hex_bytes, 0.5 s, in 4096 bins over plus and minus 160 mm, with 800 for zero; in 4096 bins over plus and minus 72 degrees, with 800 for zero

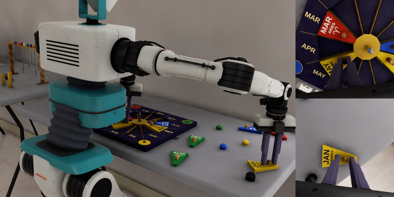R 452 545 1089, 1 100 0, 100 -1 4, 26. L -82 532 1418, -4 100 -1, 100 4 -3, 12. Base. Camera 573, 1 29 96, 100 -4 0

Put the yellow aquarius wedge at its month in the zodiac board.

800800800800800800FF47F57EF82D7D280A808CCF800800800
